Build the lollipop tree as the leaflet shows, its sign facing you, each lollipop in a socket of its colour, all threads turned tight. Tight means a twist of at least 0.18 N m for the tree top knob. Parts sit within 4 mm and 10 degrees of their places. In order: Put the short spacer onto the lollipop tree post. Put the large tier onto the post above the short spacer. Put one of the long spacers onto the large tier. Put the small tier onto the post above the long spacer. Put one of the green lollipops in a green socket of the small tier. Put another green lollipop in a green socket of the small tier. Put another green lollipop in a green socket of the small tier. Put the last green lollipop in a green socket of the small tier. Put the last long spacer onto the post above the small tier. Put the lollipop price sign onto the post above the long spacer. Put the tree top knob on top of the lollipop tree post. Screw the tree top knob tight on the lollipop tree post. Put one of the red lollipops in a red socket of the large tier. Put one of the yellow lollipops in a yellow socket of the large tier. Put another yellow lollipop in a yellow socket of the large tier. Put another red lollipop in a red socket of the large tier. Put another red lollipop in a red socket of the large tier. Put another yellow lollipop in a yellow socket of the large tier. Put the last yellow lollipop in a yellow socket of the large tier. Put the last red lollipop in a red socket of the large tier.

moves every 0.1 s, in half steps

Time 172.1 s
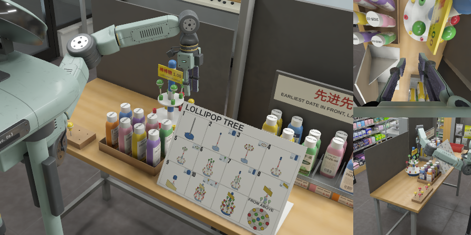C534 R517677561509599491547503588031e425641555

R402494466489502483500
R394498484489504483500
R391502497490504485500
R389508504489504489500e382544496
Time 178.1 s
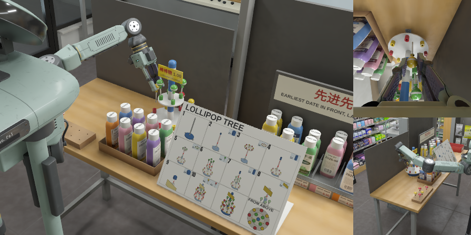C534 R490697602542585468556503583023e399664562

R553514519
R528514510500498500500
R509510507
hold
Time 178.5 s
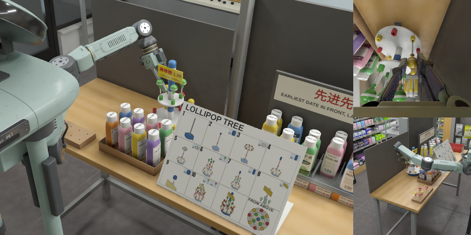C534 R498699605542585469555503583023e408665563

hold
hold
hold
R500506500497504497500
R501514502494508496500
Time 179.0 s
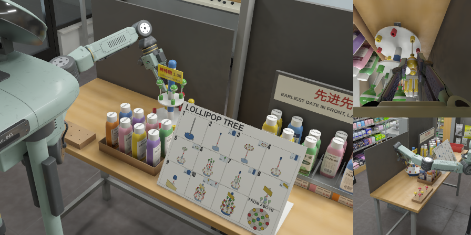C534 R498700605543584468556503583023e408666563

R503520501495506498500
R502520499
R499520498
R500518500
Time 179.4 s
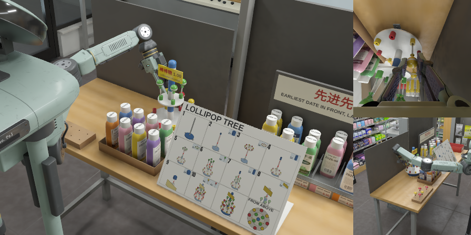C534 R498704605543583465558505581023e409669564

R500512500
hold
R500500500
hold
R500500500500500500510
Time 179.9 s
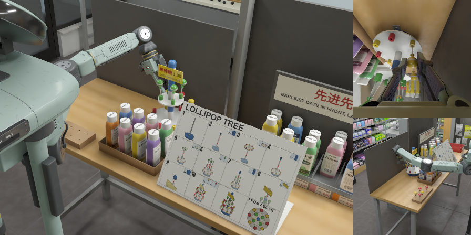C534 R498705605543583465558505581023e409669564

R500500500500500500508
hold
hold
hold
hold
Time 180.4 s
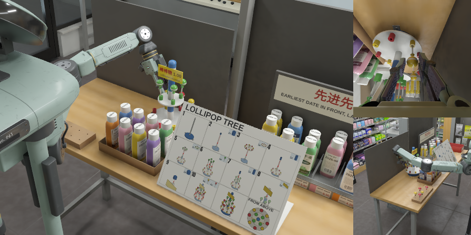C534 R498705605543583465558505581031e409669564

R495482504
R490466506
R482466503503502501500
R471476497503504503500
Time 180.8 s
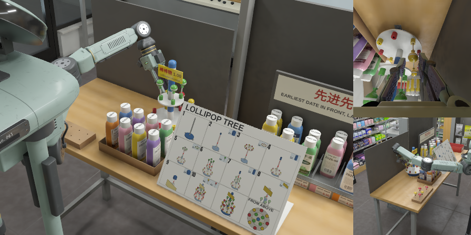C534 R496700606542584465559504581031e408666563

R444478490507506506500
R416478484511510511500
R399476478512512513500e421480487
R393480474512514514500
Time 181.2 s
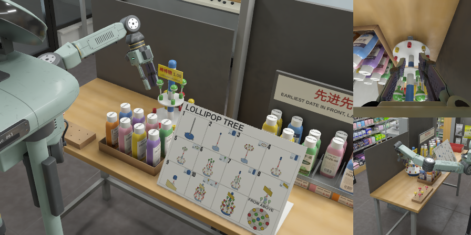C534 R479695602534589469563502577031e394662561

R392490473516514517500
R391496471516516519500
R390504467515516520500
R391512466515516520500
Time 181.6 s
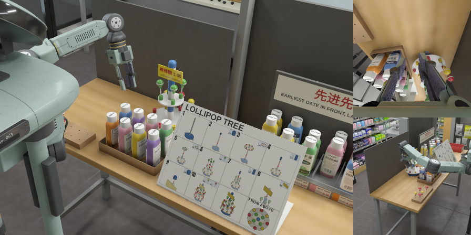C534 R456694596519596478571502570031e376657554

R393516465515516520500
R393514465514514518500
R392514468513514516500
R390516469514516514500e423504443
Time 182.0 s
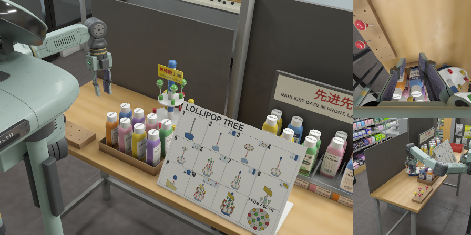C534 R432698588505599488578504563031e358654543

R393516470515518511500e424492429
R394518472515518511500e428476417
R396520471517518510500e427488411
R401522475520518507500
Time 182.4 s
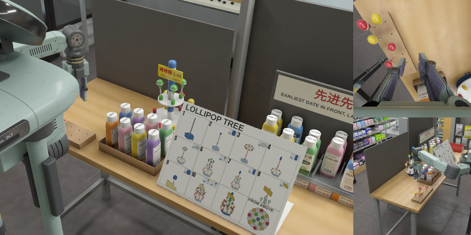C534 R409702582496600501585503552031e341652526

R416520480519516505500
R440518485512512504500
R467524492507506501500
R488528498503502501500
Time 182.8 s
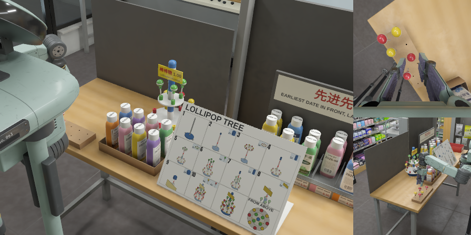C534 R395706579495599512590499544031e331657512

R498520501
hold
hold
hold
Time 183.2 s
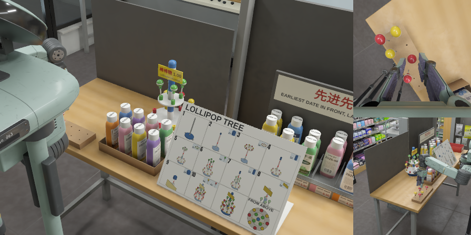C534 R395709579494599513590500544031e331658512

R498512501501500497500
R498526501500500494500
R498532501
R500530500
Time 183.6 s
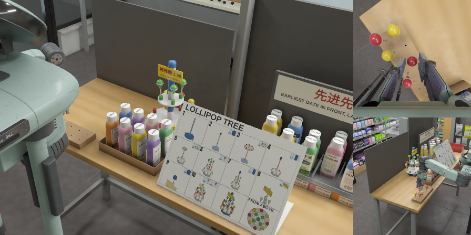C534 R395714579497599512590497544031e330661511

R500520500
R500510500502500499487
R500502500
hold
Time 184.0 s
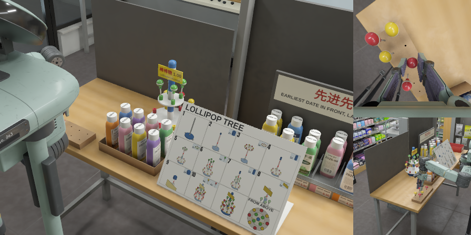C534 R395716579497599513590497544024e330663511

hold
hold
hold
R500500500500500500492
hold
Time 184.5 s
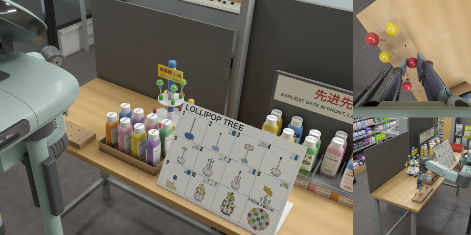C534 R395716579497599513590497544023e330663511

hold
R500478500
R500454500500500500504
R503448501
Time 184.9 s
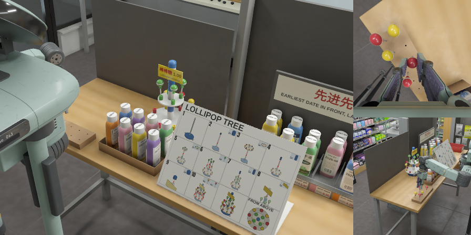C534 R395711579497599513590497544023e330660511

R509456501
R532468504
R558472509503500501500
R586474510505502502500
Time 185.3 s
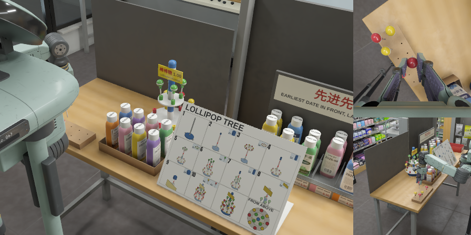C534 R402703580497599514590497544023e334655515

R602472513508502503500
R608470512507500501500
R610470510507500501500
R608472506507502501500
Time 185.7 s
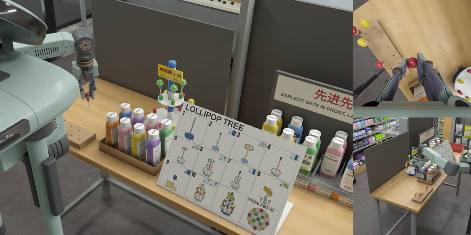C534 R425697582494598519590497543023e348646530

R608472501506502500500e579478561
R607474498506502500500e579504567
R608476491504502500500e586502562
R609478482504502500500e591486549
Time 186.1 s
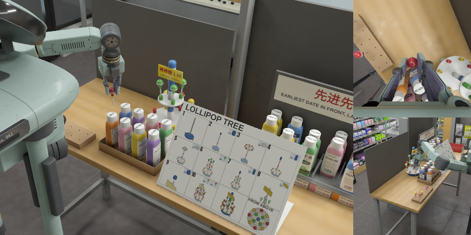C534 R449691582494597522591496542023e366643544

R605480473504502500500
R601486461
R601490451e590484526
R597492441500500500500e593508532
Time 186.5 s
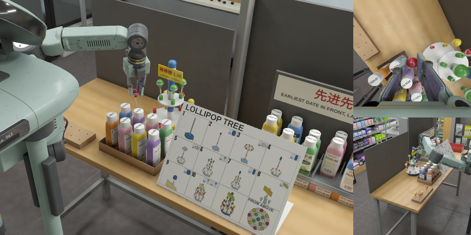C534 R472688573493597524591496541023e386638551

R592496439498500501500e595512526
R595496442497500503500e604498516
R598492450497500503500
R602494465497498503500
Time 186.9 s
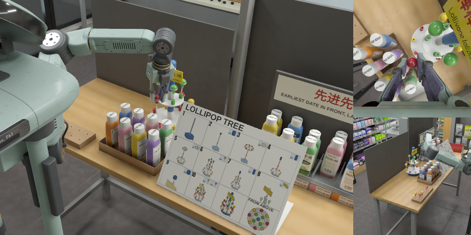C534 R492686561491597523591499542023e409638555

R604500484495498504500
R594512514494498502500
R581524541495498498500
R564536556494498496500
